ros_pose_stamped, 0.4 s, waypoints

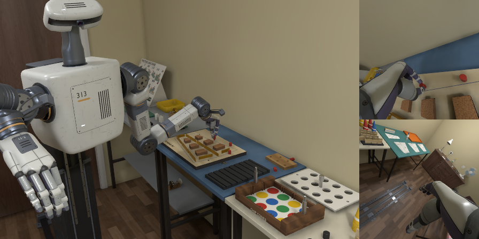R 444 -369 369, 0 0 -100, 100 0 0, 96, tips 15 -12 123, 21 106 124, 4 106 125, -13 107 122, -28 104 102. L 84 728 48, -2 6 -100, 16 -99 -6, 1, tips 15 -35 124, 16 -57 125, 7 -45 65, -10 -42 58, -22 -41 53. Base. Camera 1075 -665 751, -62 71 -34, 76 65 -5
right_pose: {position: {x: 0.4445, y: -0.3690, z: 0.3686}, orientation: {x: -0.707, y: -0.707, z: 0.000, w: 0.000}}
right_gripper: {position: 0.0960}
right_thumb: {thumb_x: 0.0149, thumb_y: -0.0120, thumb_z: 0.1231}
right_index: {index_x: 0.0211, index_y: 0.1056, index_z: 0.1242}
right_middle: {middle_x: 0.0039, middle_y: 0.1063, middle_z: 0.1253}
right_ring: {ring_x: -0.0126, ring_y: 0.1067, ring_z: 0.1216}
right_little: {little_x: -0.0281, little_y: 0.1044, little_z: 0.1022}
left_pose: {position: {x: 0.0844, y: 0.7280, z: 0.0476}, orientation: {x: -0.996, y: -0.080, z: 0.009, w: 0.029}}
left_gripper: {position: 0.0011}
left_thumb: {thumb_x: 0.0152, thumb_y: -0.0351, thumb_z: 0.1241}
left_index: {index_x: 0.0164, index_y: -0.0575, index_z: 0.1255}
left_middle: {middle_x: 0.0067, middle_y: -0.0448, middle_z: 0.0652}
left_ring: {ring_x: -0.0096, ring_y: -0.0415, ring_z: 0.0578}
left_little: {little_x: -0.0218, little_y: -0.0410, little_z: 0.0528}
base: {forward: 0.0000, left: 0.0000, turn_left: 0.000}

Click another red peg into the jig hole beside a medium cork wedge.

right_pose: {position: {x: 0.4445, y: -0.3683, z: 0.3688}, orientation: {x: -0.707, y: -0.707, z: 0.000, w: 0.000}}
left_pose: {position: {x: 0.0834, y: 0.7256, z: 0.0315}, orientation: {x: -0.996, y: -0.080, z: 0.002, w: 0.026}}
left_gripper: {position: 0.0000}
left_thumb: {thumb_x: 0.0201, thumb_y: -0.0691, thumb_z: 0.1075}
left_index: {index_x: 0.0228, index_y: -0.0248, index_z: 0.1076}
left_middle: {middle_x: 0.0067, middle_y: -0.0447, middle_z: 0.0632}
left_ring: {ring_x: -0.0102, ring_y: -0.0432, ring_z: 0.0562}
left_little: {little_x: -0.0215, little_y: -0.0421, little_z: 0.0514}
base: {forward: -0.0002, left: 0.0001, turn_left: 0.000}
